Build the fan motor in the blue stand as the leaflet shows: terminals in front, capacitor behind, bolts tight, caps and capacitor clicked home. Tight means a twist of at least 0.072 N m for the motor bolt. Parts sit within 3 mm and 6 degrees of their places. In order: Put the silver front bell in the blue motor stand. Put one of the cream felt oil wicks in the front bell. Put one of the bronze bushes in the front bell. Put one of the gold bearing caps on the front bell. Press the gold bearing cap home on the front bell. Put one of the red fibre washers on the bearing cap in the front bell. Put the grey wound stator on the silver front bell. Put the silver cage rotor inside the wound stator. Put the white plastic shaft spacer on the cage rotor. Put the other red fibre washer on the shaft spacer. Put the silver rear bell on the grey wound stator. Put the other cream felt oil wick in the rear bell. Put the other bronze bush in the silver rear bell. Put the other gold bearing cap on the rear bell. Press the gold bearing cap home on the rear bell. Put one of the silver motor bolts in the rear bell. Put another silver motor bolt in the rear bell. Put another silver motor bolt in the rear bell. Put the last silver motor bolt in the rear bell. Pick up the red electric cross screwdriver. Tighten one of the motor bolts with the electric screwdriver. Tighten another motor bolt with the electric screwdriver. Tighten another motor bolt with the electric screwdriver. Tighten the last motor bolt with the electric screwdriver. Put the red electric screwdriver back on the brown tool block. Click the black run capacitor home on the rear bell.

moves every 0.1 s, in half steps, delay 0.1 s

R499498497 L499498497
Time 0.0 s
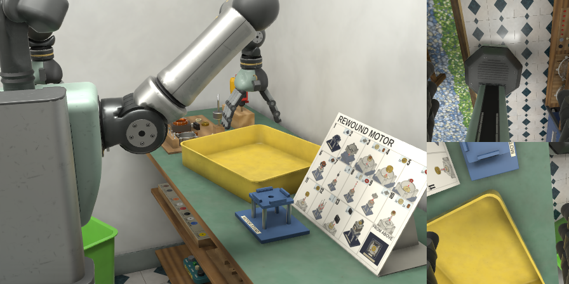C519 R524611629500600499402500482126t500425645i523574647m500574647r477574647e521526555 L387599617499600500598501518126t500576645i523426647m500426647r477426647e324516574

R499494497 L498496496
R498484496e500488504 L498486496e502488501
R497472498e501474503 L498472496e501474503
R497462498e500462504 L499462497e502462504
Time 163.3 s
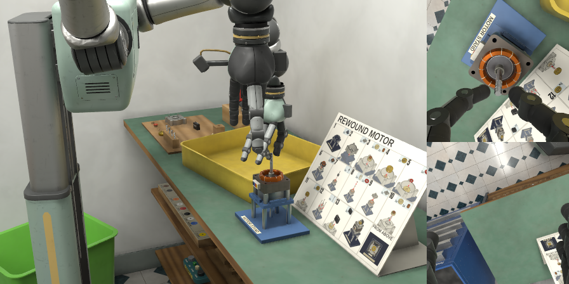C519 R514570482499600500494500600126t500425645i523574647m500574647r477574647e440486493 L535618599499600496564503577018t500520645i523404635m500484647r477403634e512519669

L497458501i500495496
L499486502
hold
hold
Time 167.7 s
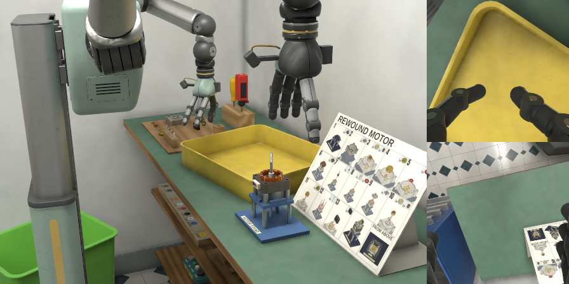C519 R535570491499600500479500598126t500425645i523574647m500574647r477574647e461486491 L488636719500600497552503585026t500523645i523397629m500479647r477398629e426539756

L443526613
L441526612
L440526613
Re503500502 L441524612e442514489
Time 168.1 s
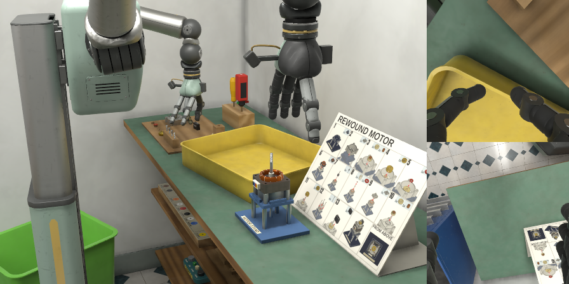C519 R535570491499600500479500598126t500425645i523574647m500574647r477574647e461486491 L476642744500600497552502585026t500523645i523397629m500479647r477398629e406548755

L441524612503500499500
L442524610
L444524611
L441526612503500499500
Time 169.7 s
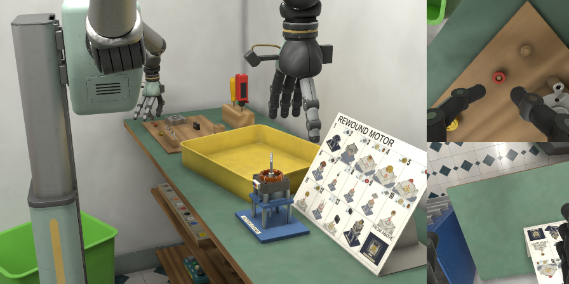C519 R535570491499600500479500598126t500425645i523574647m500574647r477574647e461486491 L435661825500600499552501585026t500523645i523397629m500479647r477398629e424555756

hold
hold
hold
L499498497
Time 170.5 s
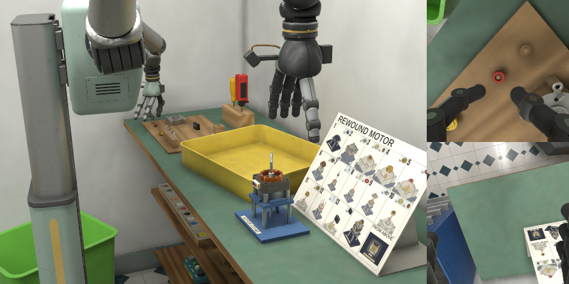C519 R535570491499600500479500598126t500425645i523574647m500574647r477574647e461486491 L435661825500600500552500585026t500523645i523397629m500479647r477398629e423554756

L498512499
L498526499
L498534499
L498534499
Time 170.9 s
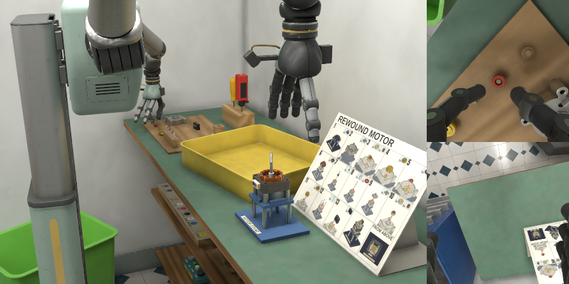C519 R535570491499600500479500598126t500425645i523574647m500574647r477574647e461486491 L435666825500600500552500585026t500523645i523397629m500479647r477398629e425558755

L498526499
L498518499
hold
hold
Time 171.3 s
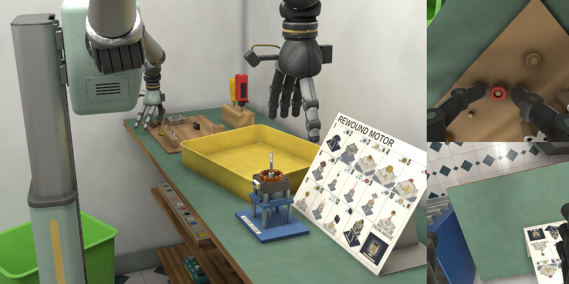C519 R535570491499600500479500598126t500425645i523574647m500574647r477574647e461486491 L435670825500600500552500585026t500523645i523397629m500479647r477398629e427561754

hold
Lt500499500m500502500
Lt500495500m500505500
hold
Lm500505500
Lt500495500m500505500
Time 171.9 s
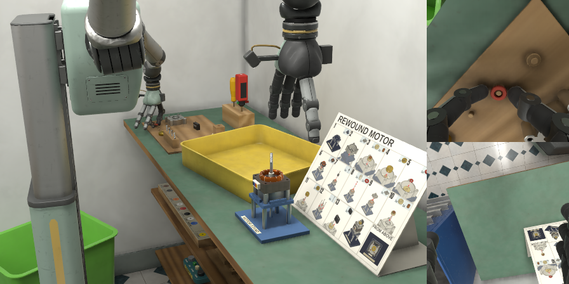C519 R535570491499600500479500598126t500425645i523574647m500574647r477574647e461486491 L435670825500600500552500585018t500519645i523397629m500483647r477398629e427561755

Lt500495500m500505500
Lm500505500
Lt500498499i500502501m500505498r500501501
Lt500496498i500506505m500508497r500505504
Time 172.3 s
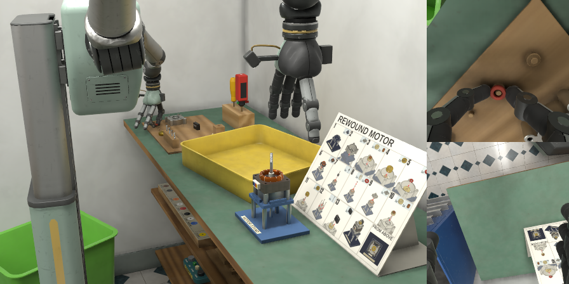C519 R535570491499600500479500598126t500425645i523574647m500574647r477574647e461486491 L435670825500600500552500585014t500517645i523397629m500485647r477398629e427561755

Li500506505r500506505
L498498499t500494498i500506505m500509497r500506505
L498484496i500506505r500506505
L500466493i500506505r500506505
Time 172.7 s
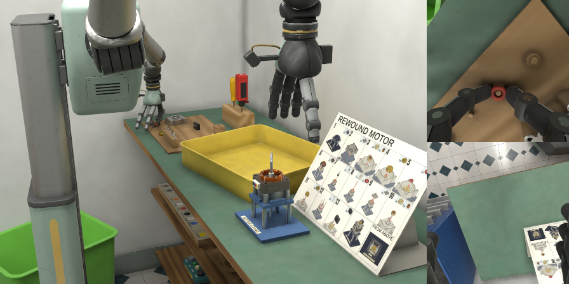C519 R535570491499600500479500598126t500425645i523574647m500574647r477574647e461486491 L435669825500600500552500585012t500516645i523404635m500486646r477404635e426560755

L509456477i500507505r500507505
L521456457i500506504r500504503
L533456431
L545456412i500503502
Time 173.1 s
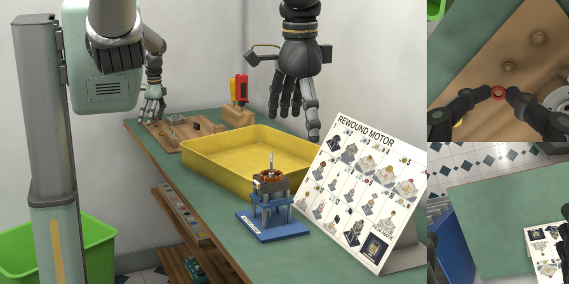C519 R535570491499600500479500598126t500425645i523574647m500574647r477574647e461486491 L440661816500600500552500585012t500516645i523411640m500486647r477409639e414550756

L552454400i500503502r500499499
L554456397
L556460394
L557462395
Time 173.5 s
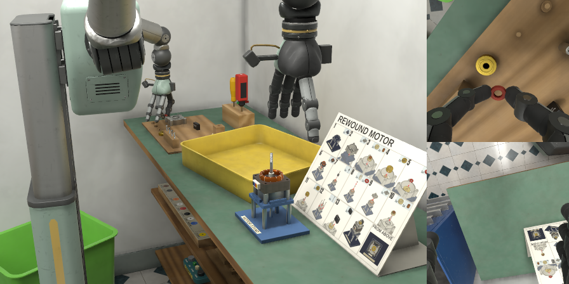C519 R535570491499600500479500598126t500425645i523574647m500574647r477574647e461486491 L451651794500600501552499585012t500516645i523414642m500486647r477412640e399547753

L555464395
L557464392
L556466394
L555466395
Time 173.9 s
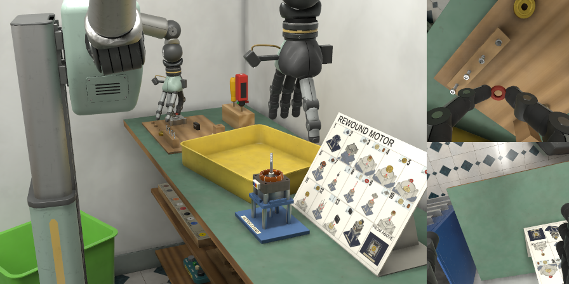C519 R535570491499600500479500598126t500425645i523574647m500574647r477574647e461486491 L464644772500600501552499585012t500516645i523414642m500486647r477412641e398546753

L555466395
L557466392
L555466395
L556466394
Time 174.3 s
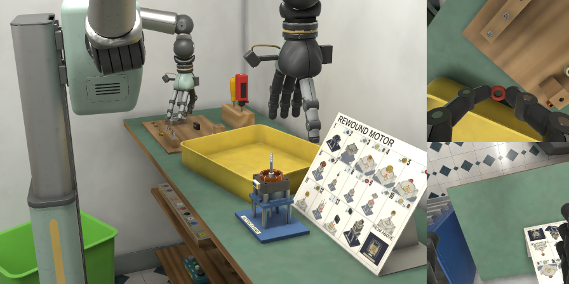C519 R535570491499600500479500598126t500425645i523574647m500574647r477574647e461486491 L476636749500600501552499585012t500516645i523414642m500486647r477412641e406545755

L555468391
L552470392
Re500500500 L552472389e598486502
L549474389e606474497
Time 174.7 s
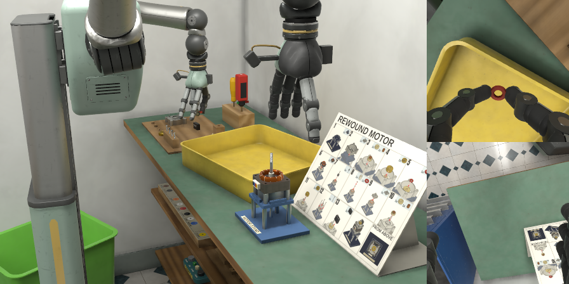C519 R535570491499600500479500598126t500425645i523574647m500574647r477574647e461486491 L488630725501600501552499585012t500516645i523414642m500486647r477412641e425544756

Re503500499 L548474391e615460486
L549478385e622444474
L548478387e629428455
L545478387e622418442
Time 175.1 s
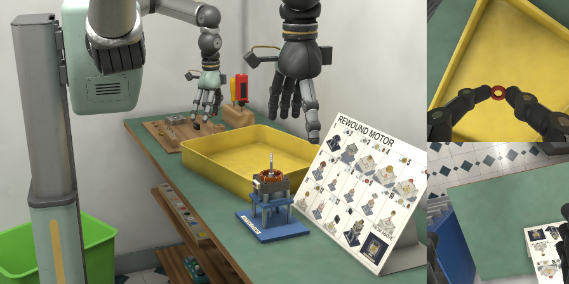C519 R535570491499600500479500598126t500425645i523574647m500574647r477574647e461486491 L499625701500600501552499585012t500516645i523414642m500486647r477412641e451532751

L545482385e619434431
L542484385e611464426
L540486384e602478421
L540488384
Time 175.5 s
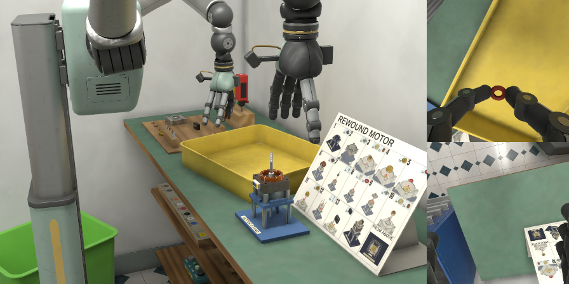C519 R535570491499600500479500598126t500425645i523574647m500574647r477574647e461486491 L508622676500600501552499585012t500516645i523414642m500486647r477412641e475521734

L538490383
L537490385
L537490382
L536490387500500500500e562494395
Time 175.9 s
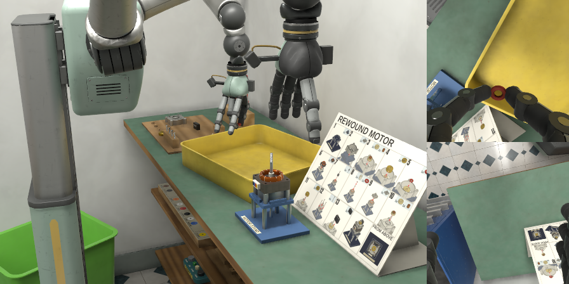C519 R535570491499600500479500598126t500425645i523574647m500574647r477574647e461486491 L517620651500600501552499585012t500516645i523414642m500486647r477412641e493520713

L536492387e554494388
L537490385e544494389
L535490386e531482384
L536492387e522482380
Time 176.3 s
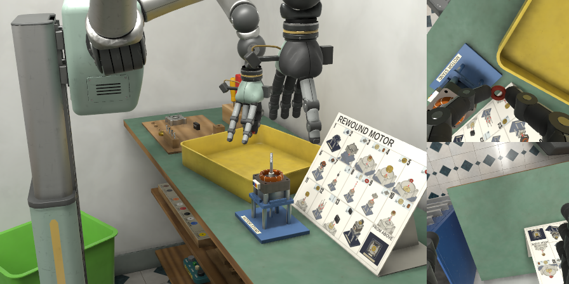C519 R535570491499600500479500598126t500425645i523574647m500574647r477574647e460486491 L526618625500600502552499585012t500516645i523414642m500486647r477412641e503517688

L534492395498500499500
L531492404
L522492427
L515494446
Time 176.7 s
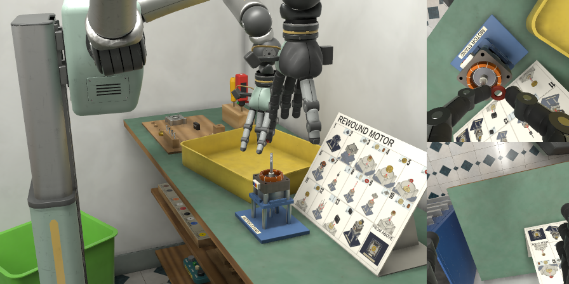C519 R535571490499600500479500598126t500425645i523574647m500574647r477574647e460486491 L533617604500600502552499585012t500516645i523414642m500486647r477412641e505518667

L510496467
L505498484
L501498494
hold
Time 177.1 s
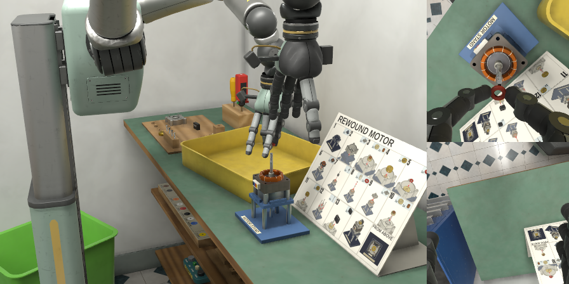C519 R535570491499600500479500598126t500425645i523574647m500574647r477574647e460486491 L535617599500600501552499585012t500516645i523414642m500486647r477412641e505519661

hold
L496498502
hold
L497504505497500501500
L496512507495500501500
L496516507495500501500
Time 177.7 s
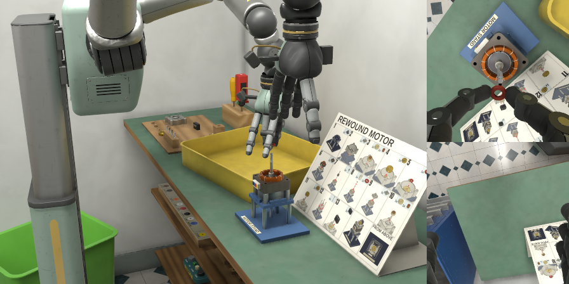C519 R535570490499600500479500598126t500425645i523574647m500574647r477574647e460486491 L535617599500600500552500585012t500516645i523414642m500486647r477412641e506520663

L495516504
L496512502
L496508502
hold
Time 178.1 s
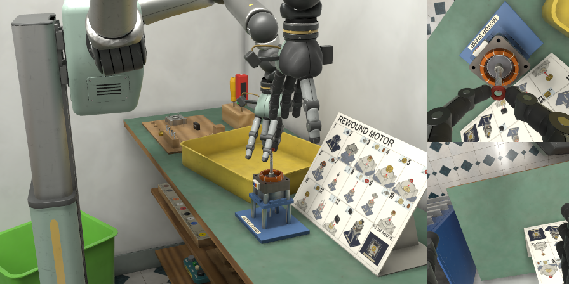C519 R535570491499600500479500598126t500425645i523574647m500574647r477574647e460486491 L535621600499600498552502585012t500516645i523414642m500486647r477412641e506522664

hold
hold
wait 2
L495498504
hold
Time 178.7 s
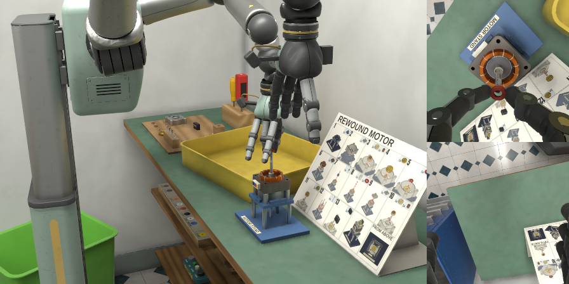C519 R535570491499600500479500598126t500425645i523574647m500574647r477574647e460486491 L535621600499600498552502585012t500516645i523414642m500486647r477412641e506522665

hold
hold
L499500502
L500500500
L500500500
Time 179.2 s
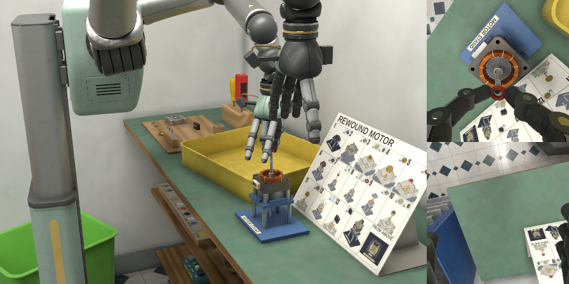C519 R535570491499600500479500598126t500425645i523574647m500574647r477574647e460486491 L535621600499600498552502585012t500516645i523414642m500486647r477412641e506522665

hold
L497502501
L497504501
L496504502
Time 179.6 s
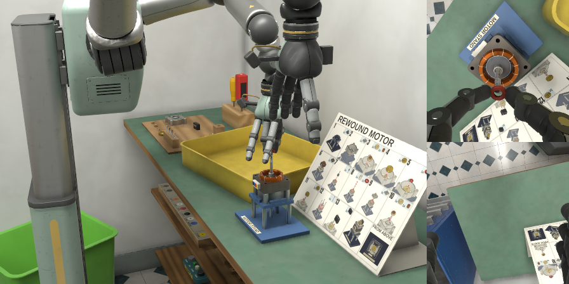C519 R535570491499600500479500598126t500425645i523574647m500574647r477574647e460486491 L535622600499600498552502585012t500516645i523414642m500486647r477412641e506523664

L496504502
hold
hold
hold
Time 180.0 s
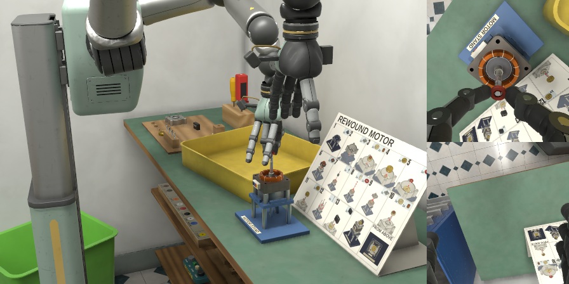C519 R535570491499600500479500598126t500425645i523574647m500574647r477574647e460486491 L535623600499600498552502585012t500516645i523414642m500486647r477412641e506523664

L497506501
L497514501
L497526501
L499536502
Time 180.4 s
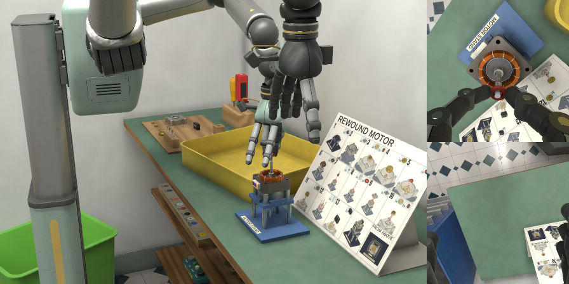C519 R535570491499600500479500598126t500425645i523574647m500574647r477574647e460486491 L535625600499600498552502585012t500516645i523414642m500486647r477412641e507525664

L499540502e503520490
L497536501
L497526501
L496518502
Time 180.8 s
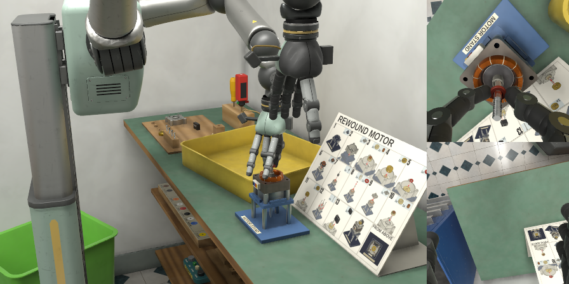C519 R535570491499600500479500598126t500425645i523574647m500574647r477574647e460486491 L535633599499600498552502585012t500516645i523414642m500486647r477412641e508529662

L498508503
hold
Lt500495499m500510496
L497498501
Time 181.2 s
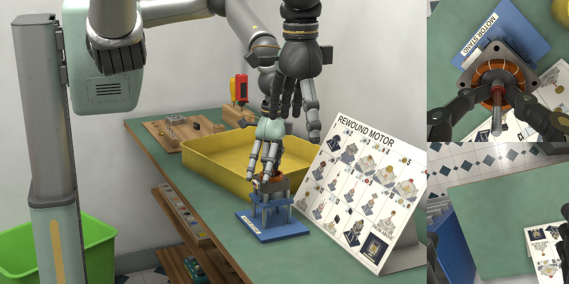C519 R535570491499600500479500598126t500425645i523574647m500574647r477574647e460486491 L535635600499600498552502585012t500516645i523414642m500486647r477412641e508530662

hold
hold
Lt500497499m500505498r500498499
Lt500500499m500500501r500499500
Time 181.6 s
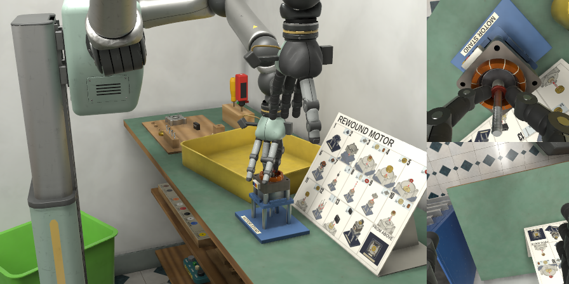C519 R535570491499600500479500598126t500425645i523574647m500574647r477574647e460486491 L535635600499600498552502585012t500517645i523414642m500486646r477412641e508530662

Lt500501500m500499500
Lm500499500
Lt500501500
Lt500502500m500499500
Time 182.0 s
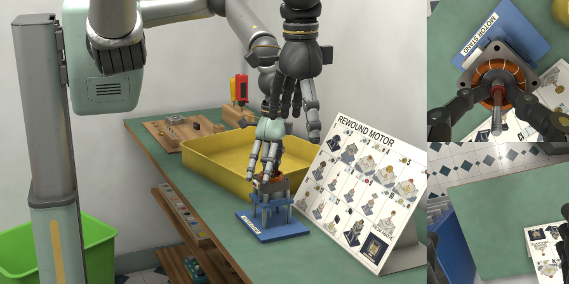C519 R535570491499600500479500598126t500425645i523574647m500574647r477574647e460486491 L535635600499600498552502585016t500518645i523414642m500484647r477413641e508530662

Lt500504500m500497500r500499499
hold
Lt500504500
Lt500504500
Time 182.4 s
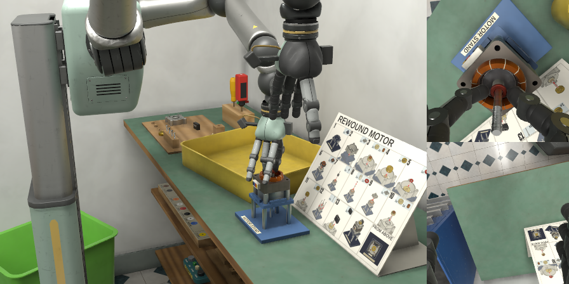C519 R535570491499600500479500598126t500425645i523574647m500574647r477574647e460486491 L535635599499600498552502585019t500519645i523414642m500482647r477415643e508530662

hold
hold
Lt500504501
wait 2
L498478503
L498454503
L496430502t500500501i500495497r500493495
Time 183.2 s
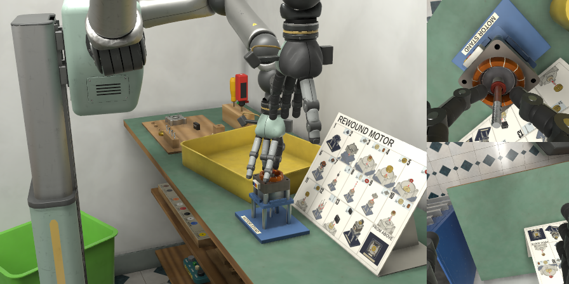C519 R535570491499600500479500598126t500425645i523574647m500574647r477574647e460486491 L535631600500600498552502585024t500523645i523414642m500481647r477417644e507527663

L496418500t500498500i500490493r500491494
L497418501i500490493r500487491
L496434502499500502500i500491493
L496460502i500492493r500486489
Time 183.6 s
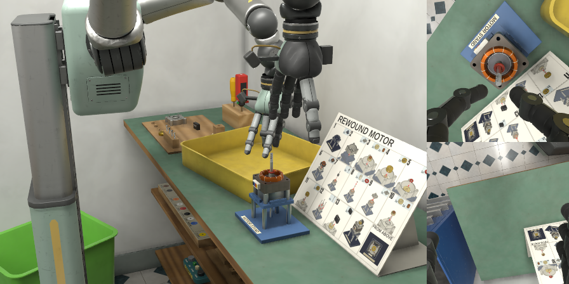C519 R535570491499600500479500598126t500425645i523574647m500574647r477574647e460486491 L535614600499600498552502585023t500522645i523404635m500481647r477409638e505518665

Li500494495
L499498502
Li500497498r500494494
Lr500496496 B501501499
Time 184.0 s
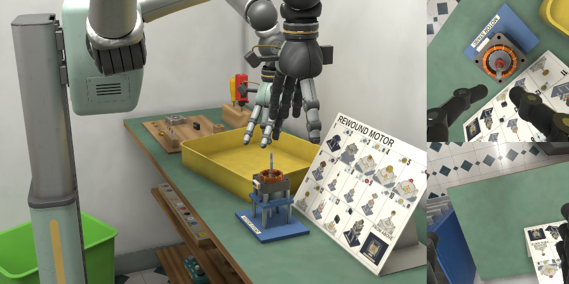C519 R535570491499600500479500598126t500425645i523574647m500574647r477574647e460486491 L535613600499600498552503585022t500522645i523398630m500481647r477401633e505517665

B504509493
Lr500496496 B509522482
Lr500496496 B513532474
B513533474
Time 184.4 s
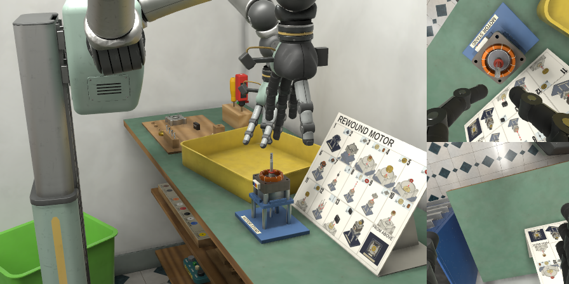C519 R531571492499600501484499599126t500425645i523574647m500574647r477574647e457485497 L536613602499600498556502583022t500522645i523398630m500481647r477402633e509517670

B508522484
hold
Lr500496496
L493498480
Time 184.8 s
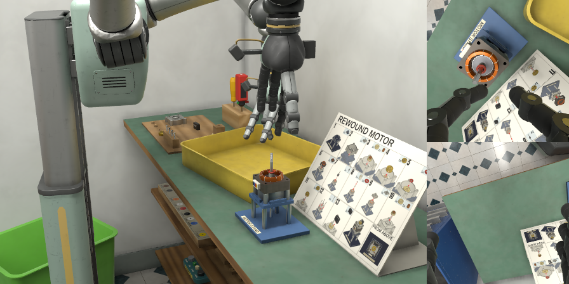C519 R529570498499600500486500599126t500425645i523574647m500574647r477574647e454486502 L537613607499600497558503581022t500522645i523398630m500481647r477402633e512517673

hold
hold
Lr500496496
hold
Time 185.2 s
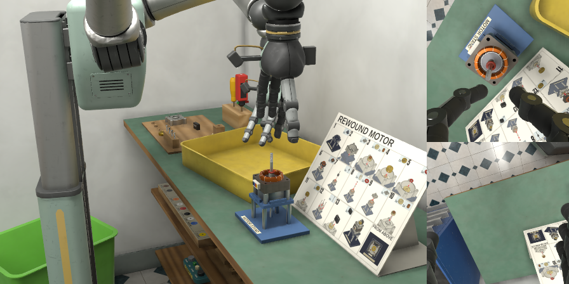C519 R529570496499600500486500599126t500425645i523574647m500574647r477574647e454486502 L537613605499600498558503581022t500522645i523398630m500481647r477402633e512517673

Lr500494494
hold
hold
L497498501t500501500i500500499m500498500r500499499
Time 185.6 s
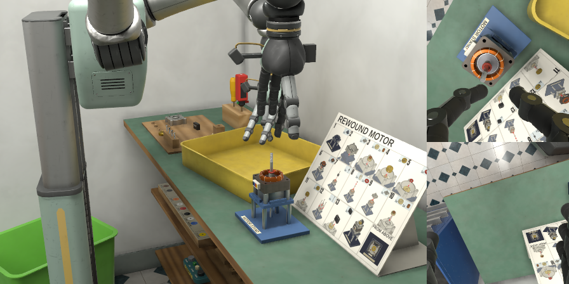C519 R529571496499600500486500599126t500425645i523574647m500574647r477574647e454486502 L537613605499600498558503581022t500522645i523398630m500481647r477401632e512517673

Lt500513504i500506504m500486503r500505504
Lt500529505i500515510m500467504r500514509
Lt500545502i500517511m500457501r500520511
R496498502 Lt500542497i500518509m500458497r500517508
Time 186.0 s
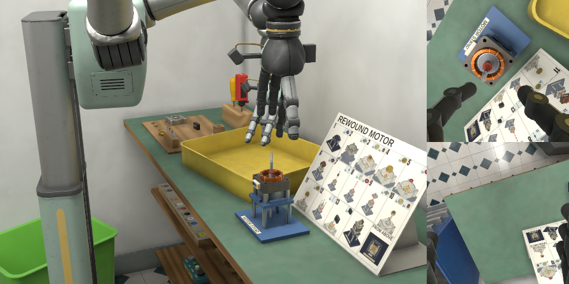C519 R529570497499600500486500599126t500425645i523574647m500574647r477574647e454486502 L537613605499600498558503581072t500544650i523415642m500454651r477414642e512517673

Lm500472495
Lt500518495i500506501r500504501
hold
hold
